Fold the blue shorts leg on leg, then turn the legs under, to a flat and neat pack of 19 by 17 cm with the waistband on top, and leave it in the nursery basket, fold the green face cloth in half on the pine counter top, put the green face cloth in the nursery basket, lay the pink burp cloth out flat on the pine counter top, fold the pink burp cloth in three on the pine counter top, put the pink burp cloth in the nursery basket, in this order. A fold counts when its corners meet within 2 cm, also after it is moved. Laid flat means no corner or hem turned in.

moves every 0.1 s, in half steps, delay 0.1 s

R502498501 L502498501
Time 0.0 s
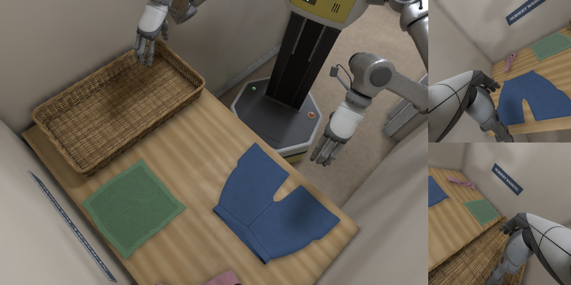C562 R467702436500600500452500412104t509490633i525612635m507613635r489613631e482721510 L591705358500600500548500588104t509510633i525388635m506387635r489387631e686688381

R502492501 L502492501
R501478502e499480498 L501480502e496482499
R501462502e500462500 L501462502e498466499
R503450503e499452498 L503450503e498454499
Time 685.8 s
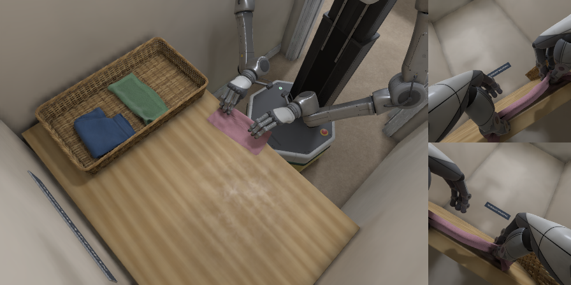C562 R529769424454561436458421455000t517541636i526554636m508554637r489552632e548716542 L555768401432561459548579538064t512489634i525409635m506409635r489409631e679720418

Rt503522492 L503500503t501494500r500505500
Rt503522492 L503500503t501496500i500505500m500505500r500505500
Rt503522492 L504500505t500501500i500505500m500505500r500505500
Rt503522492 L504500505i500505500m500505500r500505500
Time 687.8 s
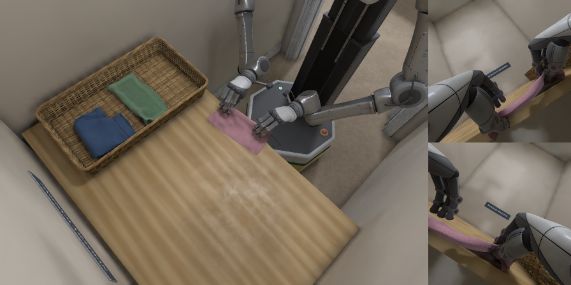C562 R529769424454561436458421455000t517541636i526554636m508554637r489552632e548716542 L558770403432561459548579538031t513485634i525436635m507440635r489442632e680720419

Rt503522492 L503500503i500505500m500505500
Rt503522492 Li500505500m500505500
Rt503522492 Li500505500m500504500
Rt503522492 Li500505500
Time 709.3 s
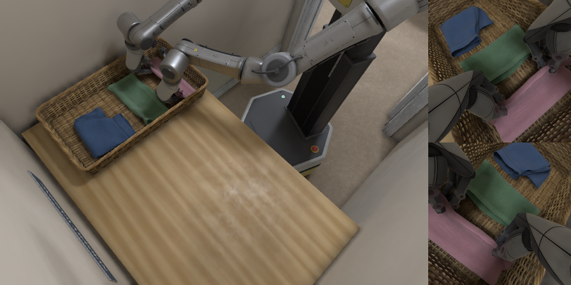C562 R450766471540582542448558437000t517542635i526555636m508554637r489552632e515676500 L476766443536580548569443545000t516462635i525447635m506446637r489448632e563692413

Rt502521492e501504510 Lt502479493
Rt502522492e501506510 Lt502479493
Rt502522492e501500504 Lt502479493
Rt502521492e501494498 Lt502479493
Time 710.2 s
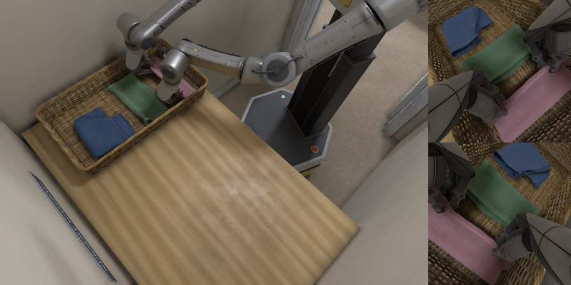C562 R450766470540582542447558437000t517542635i526555636m508554637r489552632e515677501 L476766443536580548569443545000t516462635i525447635m507446637r489448632e563692413

R506492500497500503500t498490498i500515500m499515499r500518501 L501496498499500502500t499507499i501484501m500483499r500484501
R506492500497500503500t497483499i500521501m500518500r500527501 L501496496497500505500t498514499i501478500m499480499r500481500
R504490501497500503500t497481500i500520500m500513499r500518500e498508515 L501496496t497517500i500478499m499486499
R504492499497500503500t498489500i499512498m500511499r500508499 L499494496497500505500t498509500i499487499m500491499r500491499
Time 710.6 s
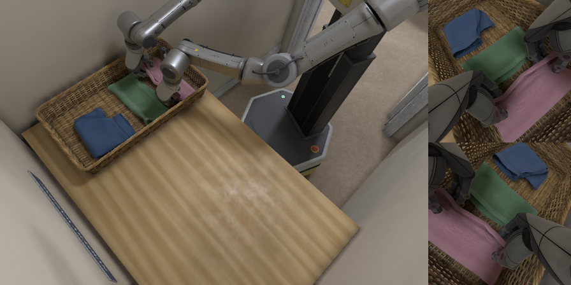C562 R449766470538583540446556436024t515530634i526570637m507570636r489575633e515680505 L476766443534582547570445545025t515471634i525430636m506429636r489430632e563692412

R503492497495500504500t499497500i499504498 L499494496497500505500i500495500r500493499
R503492497495500504500i500501499m500504500r500500499 L499496496497500505500
R504494499495500504500 L499496496497500505500
R501494498495500504500 L499496496497500505500
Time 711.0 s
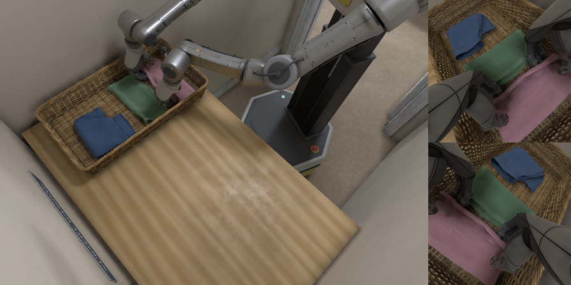C562 R449765469536585538445552435037t514524634i525577635m507578635r489578631e515683510 L475766442531584545572448546038t514476634i525422636m507423635r489422631e564693411

R501494498495500505500 L499496496497500505500
R501494498 L499496496497500505500
R501496498497500503500 L501496496497500505500
R501494498495500504500 L501496496497500505500
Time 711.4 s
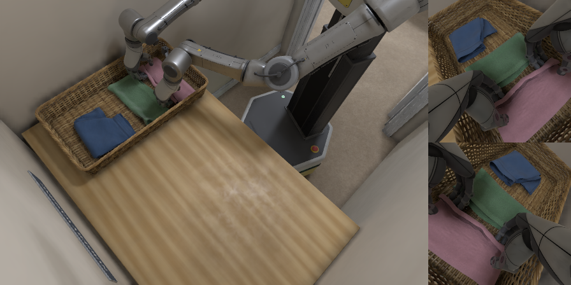C562 R448765468534587535444549433037t514524634i525577635m507578635r489578631e516685512 L474765441529586543573452547038t514476634i525422636m507423635r489422631e565694411

R504496501 L501496496
R504496499497500503500 L501496498499500502500
R504496499 L502498499499500502500
L502498499499500502500
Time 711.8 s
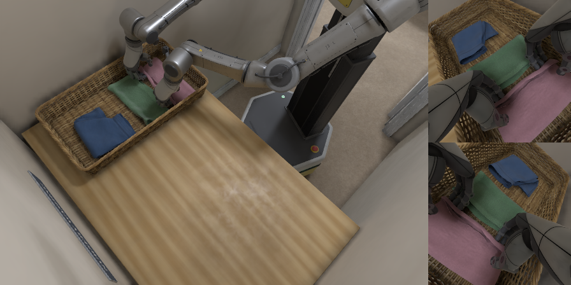C562 R447765467532589533443546432037t514524634i525577635m507578635r489578631e516686514 L473765440527587542575454548038t514476634i525422636m507423635r489422631e566694410

hold
hold
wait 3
R507496502
R509496502
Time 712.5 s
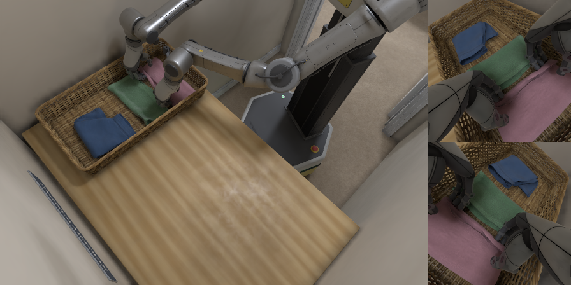C562 R447765468532589532443546432037t514524634i525577635m507578635r489578631e516686514 L473765440526587541575455548038t514476634i525422636m507423635r489422631e566694410

hold
hold
hold
R501496498497500503500 L501496498499500502500
R499494496493500506500 L499494496496500507500
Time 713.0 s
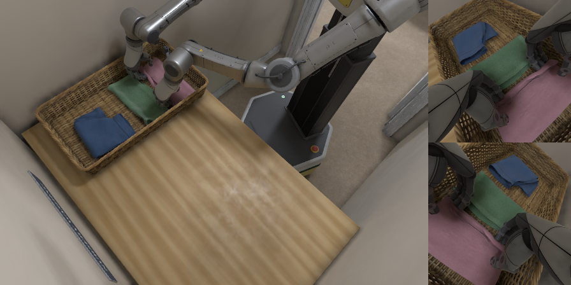C562 R447765468532589532443545432037t514524634i525577635m507578635r489578631e517687515 L473765440526587541575455548038t514476634i525422636m507423635r489422631e566694410

R499494496492500508500 L498494494494500510500
R499492496490500509500 L499494496493500510500
R499492496490500509500 L498492494493500512500
R499492496488500510500 L499490496492500515500
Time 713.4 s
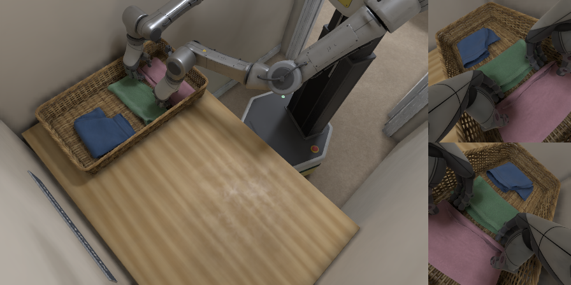C562 R446764466527593526440537429037t514524634i525577635m507578635r489578631e518690519 L472764439520591537578463550038t514476634i525422636m507423635r489422631e568696408

R499492496488500510500 L501492496493500512500
R501492498490500509500 L501492496493500510500
R502492499492500508500 L499492498494500510500
R502492499491500507500 L502494499496500509500
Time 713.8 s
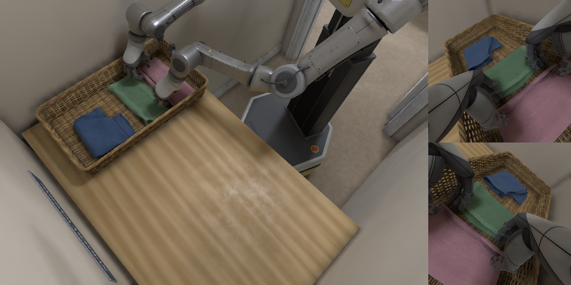C562 R445763465520596519438528427037t514524634i525577635m507578635r489578631e520694524 L471763438512594532581472552038t514476634i525422636m507423635r489422631e571698406

L502496499497500505500
hold
hold
hold
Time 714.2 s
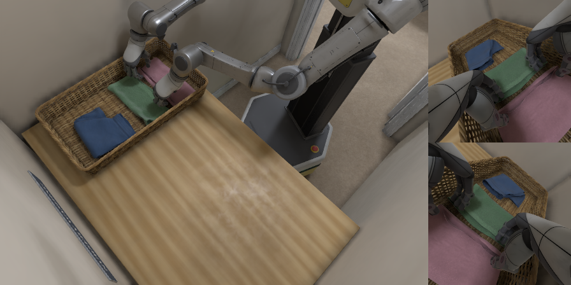C562 R445762465518597516438524426037t514524634i525577635m507578635r489578631e521696527 L471763438509595530581476553038t514476634i525422636m507423635r489422631e572699406

hold
hold
hold
R502498499
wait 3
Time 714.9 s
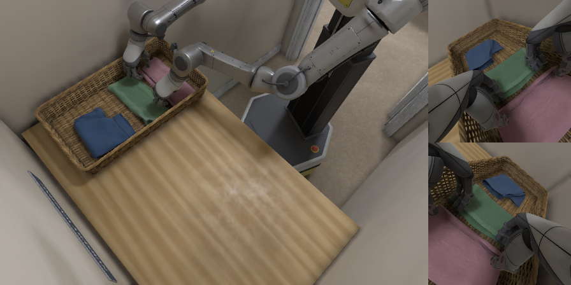C562 R445762465518597516438524426037t514524634i525577635m507578635r489578631e521696526 L471763438509595530581476553038t514476634i525422636m507423635r489422631e572699406

R503496503499502502500 L504496501498500501500
R504492505497502503500 L506494500496498501500
R504490507497500503500 L506492500494496502500
R506490507497500503500 L506492500494496502500
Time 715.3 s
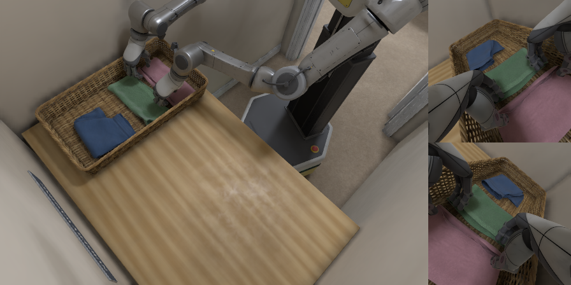C562 R445762466517597515437522426037t514524634i525577635m507578635r489578631e522697528 L471762437508596528581477554038t514476634i525422636m507423635r489422631e572699406

R506492507495502504500 L506492500494498500500
R507492509495502504500 L509492502494498500500
R507492509 L509492502492498502500
R508492508499500502500 L509494504494496502500
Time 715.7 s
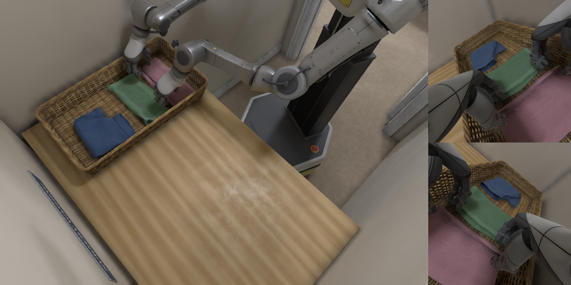C562 R445760467515598511435518426037t514524634i525577635m507578635r489578631e524699531 L472761438507597524580480557038t514476634i525422636m507423635r489422631e572699407

R510496507 L509494504494496500500
R513496509 L510494506
R515496510 L510494507498500501500
R516496512 L512496507498500501500
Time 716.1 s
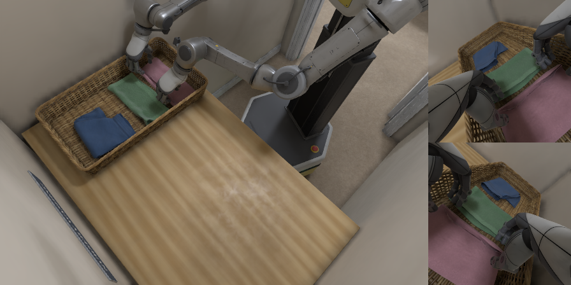C562 R447760469514598511435518426037t514524634i525577635m507578635r489578631e525701534 L473760439507598521579482559038t514476634i525422636m507423635r489422631e573700407

R518498514 L515496508
R519498516 L518498512e501500498
R519498516 L519498516
R518496514 L521498517
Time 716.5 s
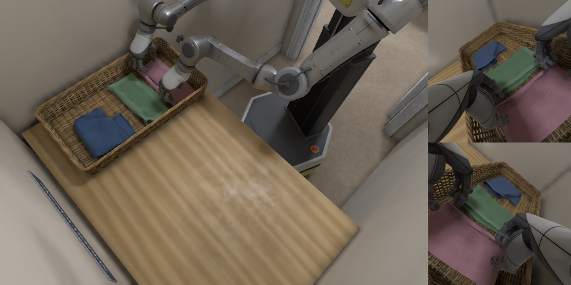C562 R450760472514598511435518426037t514524634i525577635m507578635r489578631e528703538 L476760441506598520579483559038t514476634i525422636m507423635r489422631e574701407

R518500514 L522496519
R518504514 L521498517
R518508514 L521502517
R518512512 L521506517
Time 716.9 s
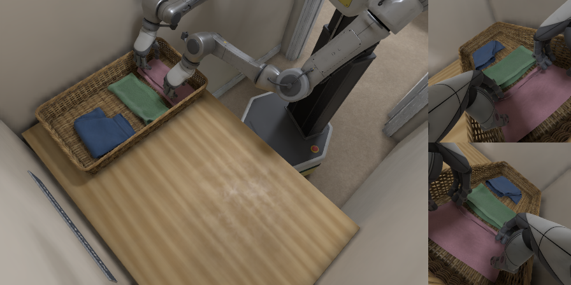C562 R453760475514598511435518426037t514524634i525577635m507578635r489578631e531706542 L480760445506598520579483559038t514476634i525422636m507423635r489422631e576703407

R513512509 L519510516
R507514504 L516514512
R504518501 L510518506
R501520498 L504520501
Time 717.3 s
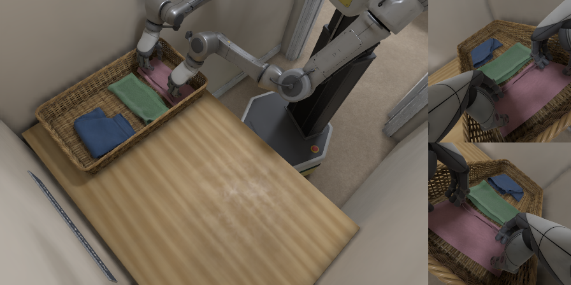C562 R455764477514598511435518426037t514524634i525577635m507578635r489578631e533707544 L483763448506598520579483559038t514476634i525422636m507423635r489422631e579705409

R499514496 L501518498
R496504493 L498514494
R491500490 L493506491
R487498485 L490502486
